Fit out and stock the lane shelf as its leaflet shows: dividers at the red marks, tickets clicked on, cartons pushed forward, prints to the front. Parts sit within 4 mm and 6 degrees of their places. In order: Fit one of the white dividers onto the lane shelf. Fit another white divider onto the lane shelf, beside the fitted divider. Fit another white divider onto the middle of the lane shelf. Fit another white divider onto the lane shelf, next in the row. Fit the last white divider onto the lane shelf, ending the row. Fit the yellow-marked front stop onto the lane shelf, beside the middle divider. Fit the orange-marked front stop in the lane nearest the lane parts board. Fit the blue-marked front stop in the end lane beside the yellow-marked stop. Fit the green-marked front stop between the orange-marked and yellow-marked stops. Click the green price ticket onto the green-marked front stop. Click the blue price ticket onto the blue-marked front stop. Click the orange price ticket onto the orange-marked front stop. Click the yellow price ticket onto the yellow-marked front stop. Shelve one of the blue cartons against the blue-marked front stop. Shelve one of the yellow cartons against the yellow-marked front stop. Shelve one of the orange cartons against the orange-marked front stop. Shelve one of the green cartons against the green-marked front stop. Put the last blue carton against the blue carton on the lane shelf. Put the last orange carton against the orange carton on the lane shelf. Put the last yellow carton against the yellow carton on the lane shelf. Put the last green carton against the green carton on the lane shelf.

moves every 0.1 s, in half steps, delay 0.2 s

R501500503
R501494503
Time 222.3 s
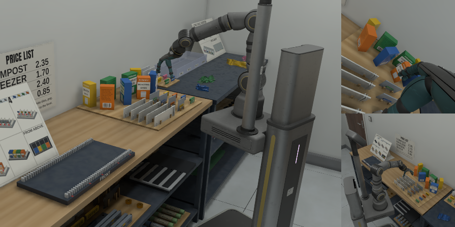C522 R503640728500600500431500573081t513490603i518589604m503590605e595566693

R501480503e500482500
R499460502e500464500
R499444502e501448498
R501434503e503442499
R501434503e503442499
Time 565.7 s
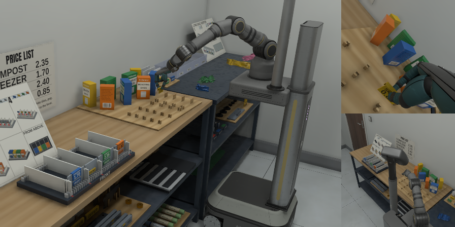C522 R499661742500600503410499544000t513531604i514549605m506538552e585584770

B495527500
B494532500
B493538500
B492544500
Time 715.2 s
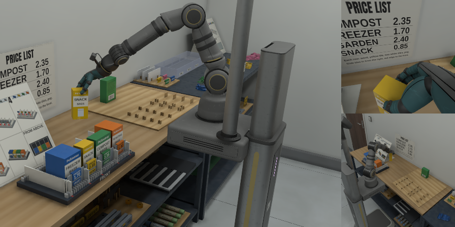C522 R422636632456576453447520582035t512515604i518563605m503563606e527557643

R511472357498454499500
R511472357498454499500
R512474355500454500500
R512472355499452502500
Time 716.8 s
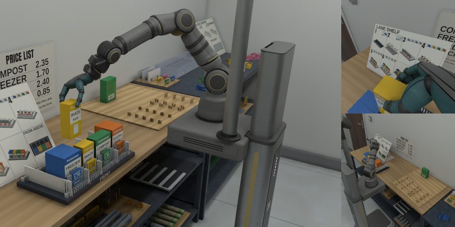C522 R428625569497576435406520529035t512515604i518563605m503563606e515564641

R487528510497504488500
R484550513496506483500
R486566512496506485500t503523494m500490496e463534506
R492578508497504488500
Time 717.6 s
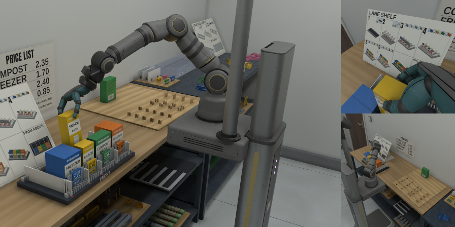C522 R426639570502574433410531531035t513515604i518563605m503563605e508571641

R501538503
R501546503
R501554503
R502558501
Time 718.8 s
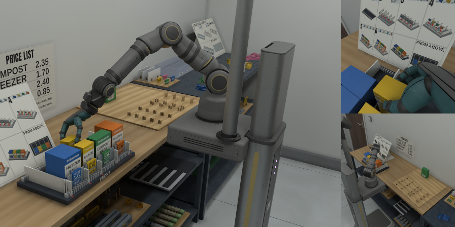C522 R428659570502574433410531531035t514515604i518563605m503563605e504576636

hold
Rt500518496i499488497m500493498
Rt500506499i500496499m500498499
Rt500499500i500501500m500501500
Ri500502500
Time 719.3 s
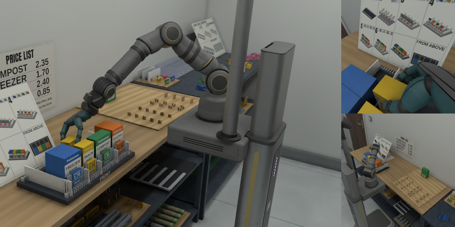C522 R428659570502574433410531531036t513515604i518562605m504563605e504576636

Rt500499500i500502500m500502500
Rt500499500i500502500m500503500
Rt500495500i500505500m500506500
Rt500494500i500506500m500506500
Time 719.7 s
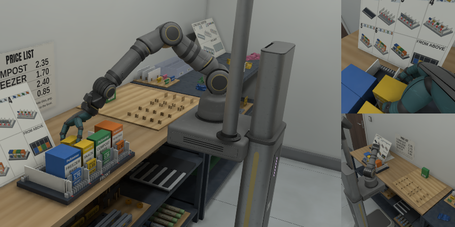C522 R428659570502574433410531531041t513512604i518565605m504566605e504576636

Rt500496500
hold
R501496503
R501488503
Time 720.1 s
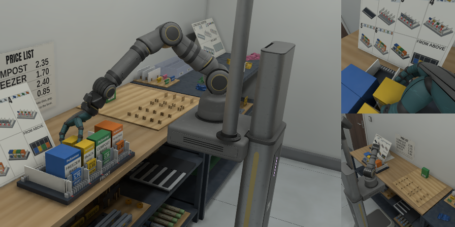C522 R428659570502574433410531531051t513507605i518571605m504571605e504576636

R501476503
R501462503
R500452500
R500450500
R500454500
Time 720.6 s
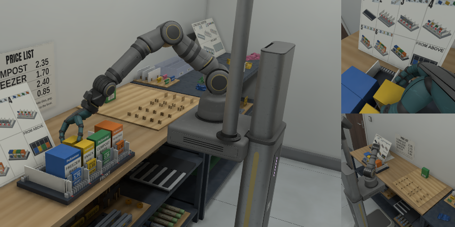C522 R428656570502574433410531531052t513507605i518571605m504571605e505574637

R501468503
hold
hold
hold
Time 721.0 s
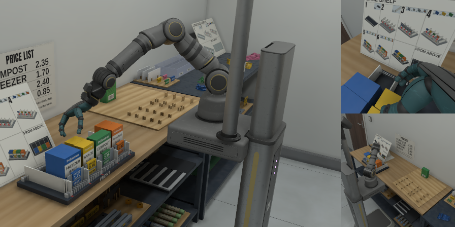C522 R428649570502574433410531531052t513507605i518571605m504571605e507572638

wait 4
R498496504
hold
hold
R501498503
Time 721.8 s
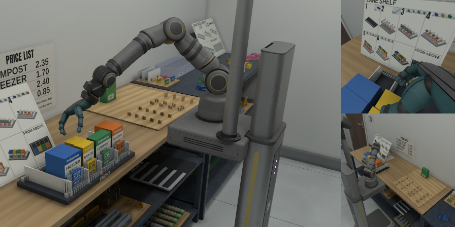C522 R428649570502574433410531531052t513507605i518571605m504571605e507572639

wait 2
R506500507501506494500t500504500i500497500m500497500
R510500511501510487500t500509500i500491500m500492500
R516500518501518477500t500513500i500488500m500488500
R522500525500522470500t500512500i500488500m500489500
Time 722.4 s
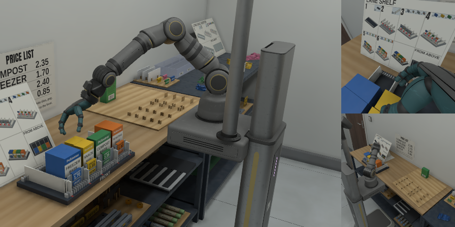C522 R428649570502574433411532532048t513509605i518570605m504570605e507572639

R524500530500526465500t500511500i500488500m500489500e497500516
R525502533501528463500t500510500i500489500m500489500
R526502531501528461500t500509500i500495500m500493500
R526502531501528461500t500503500i500496500m500495500
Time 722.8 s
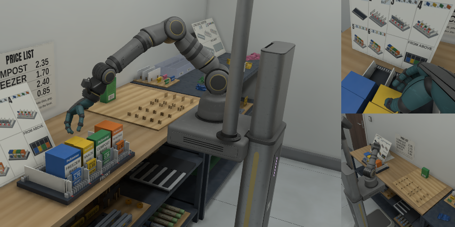C522 R431649574506574433421545542020t513523605i518555605m504556605e507572641

R524500525502524466500t500501499m499500500
R519500521500520474500t500508497i499493498m500497499
R512500514499512482500t500503499i499498499m500499500
Rt500509498i499495498m500497499
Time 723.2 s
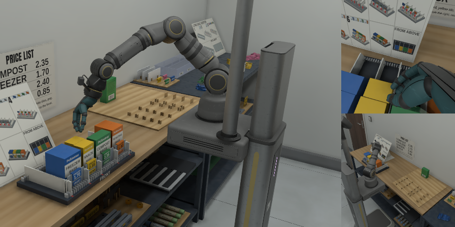C522 R435649578510573432438558553009t513528604i518549605m503550605e507572642

Rt501513495i500492497m500496498
Rt502516494i500490496m500495498
Rt500493502i500505501m500502501
Rt500492503i500504502m500503502
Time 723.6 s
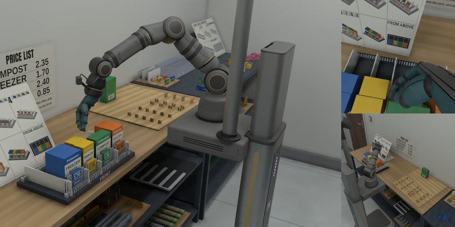C522 R436649579512572431444562555000t513537602i518544604m504546603e507572642

hold
hold
R504516502502500501500
R504534500
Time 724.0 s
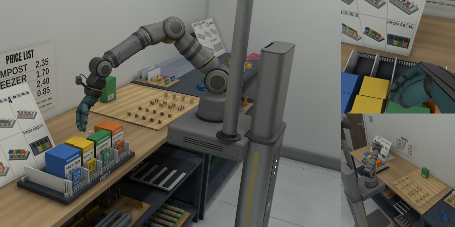C522 R436649579512572431444562555005t513531604i518548606m504548605e507572642

R506554501
R504566500
R504572500
R504572502
